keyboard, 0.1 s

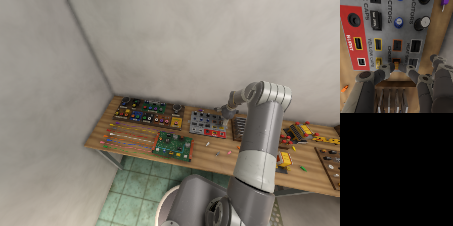R 421 879 574, 1 100 4, 18 -4 98, 6, tips 0 -15 175, 30 95 176, 0 14 177, -30 94 176. Base. Head 26 53. Camera 930, 0 80 59, 100 0 0

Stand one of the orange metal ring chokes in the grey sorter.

> f4 x6
